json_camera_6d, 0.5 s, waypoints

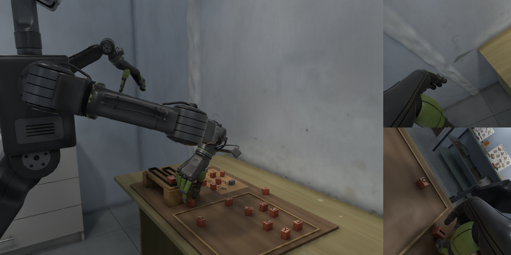R -3 225 969, -15 95 28, -62 13 -78, 17, tips 15 24 125, 15 70 126, 6 43 74, -10 40 66, -22 39 59. L -281 -182 1423, 1 98 20, -80 13 -58, 96, tips 15 12 123, 21 -106 124, 4 -106 125, -13 -107 122, -28 -104 102. Base. Camera 462, -1 -98 -20
{"right": {"position": [-0.003, 0.225, 0.969], "rotation": [0.774, 0.287, -0.565, -0.616, 0.133, -0.776], "gripper": 0.017, "thumb": [0.015, 0.024, 0.125], "index": [0.015, 0.070, 0.126], "middle": [0.006, 0.043, 0.074], "ring": [-0.010, 0.040, 0.066], "little": [-0.022, 0.039, 0.059]}, "left": {"position": [-0.281, -0.182, 1.423], "rotation": [0.593, 0.158, -0.789, -0.805, 0.125, -0.580], "gripper": 0.096, "thumb": [0.015, 0.012, 0.123], "index": [0.021, -0.106, 0.124], "middle": [0.004, -0.106, 0.125], "ring": [-0.013, -0.107, 0.122], "little": [-0.028, -0.104, 0.102]}, "base": [0.000, 0.000, 0.000]}

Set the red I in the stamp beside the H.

{"right": {"position": [-0.003, 0.237, 0.971], "rotation": [0.766, 0.289, -0.575, -0.627, 0.134, -0.768], "gripper": 0.003, "thumb": [0.015, 0.033, 0.125], "index": [0.016, 0.057, 0.126], "middle": [0.006, 0.044, 0.074], "ring": [-0.010, 0.040, 0.065], "little": [-0.021, 0.039, 0.059]}, "left": {"position": [-0.281, -0.182, 1.423], "rotation": [0.589, 0.161, -0.792, -0.808, 0.124, -0.576], "gripper": 0.096, "thumb": [0.015, 0.012, 0.123], "index": [0.021, -0.106, 0.124], "middle": [0.004, -0.106, 0.125], "ring": [-0.013, -0.107, 0.122], "little": [-0.028, -0.104, 0.102]}, "base": [0.000, 0.000, 0.000]}
